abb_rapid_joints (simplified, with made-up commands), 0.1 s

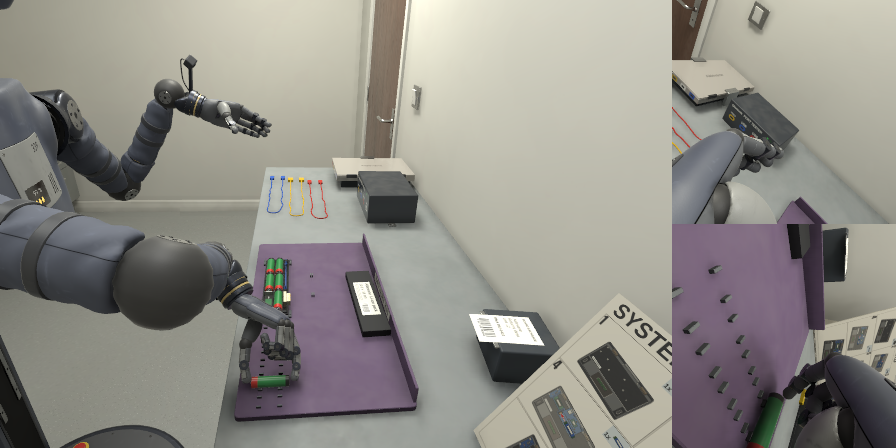R joints 83 25 -118 109 38 -108 84, 479 -214 35, -8 -70 -71, 99 -12 0, 43, tips 15 7 124, 15 87 126, 6 43 74, -10 40 66, -21 39 60. L joints 7 42 32 135 56 -80 86, 482 340 327, 60 -69 -41, -73 -68 8, 96, tips 15 12 123, 21 -106 124, 4 -106 125, -13 -107 122, -28 -104 102. Torso joints 737. Camera 459 -713 566, 22 87 -44, 97 -22 4
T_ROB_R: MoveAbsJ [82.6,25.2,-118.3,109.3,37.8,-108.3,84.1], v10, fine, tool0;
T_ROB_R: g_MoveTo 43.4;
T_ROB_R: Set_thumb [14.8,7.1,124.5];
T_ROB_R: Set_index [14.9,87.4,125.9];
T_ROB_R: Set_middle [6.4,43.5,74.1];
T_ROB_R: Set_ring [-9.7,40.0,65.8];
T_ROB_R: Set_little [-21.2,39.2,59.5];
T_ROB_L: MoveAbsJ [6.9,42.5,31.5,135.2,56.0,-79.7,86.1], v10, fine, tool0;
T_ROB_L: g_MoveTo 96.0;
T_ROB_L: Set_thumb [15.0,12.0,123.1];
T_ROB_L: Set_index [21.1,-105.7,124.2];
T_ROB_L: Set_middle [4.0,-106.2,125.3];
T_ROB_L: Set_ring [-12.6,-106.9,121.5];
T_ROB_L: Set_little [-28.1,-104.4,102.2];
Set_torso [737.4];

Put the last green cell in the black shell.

T_ROB_R: MoveAbsJ [81.8,24.8,-118.5,108.5,37.2,-107.8,84.3], v50, fine, tool0;
T_ROB_R: g_MoveTo 40.0;
T_ROB_R: Set_thumb [14.8,6.1,124.5];
T_ROB_R: Set_index [14.9,84.4,125.9];
T_ROB_R: Set_middle [6.5,43.5,74.0];
T_ROB_R: Set_ring [-9.7,40.0,66.0];
T_ROB_R: Set_little [-20.9,39.1,59.6];
T_ROB_L: MoveAbsJ [7.0,42.5,31.4,135.2,55.9,-79.6,86.1], v10, fine, tool0;
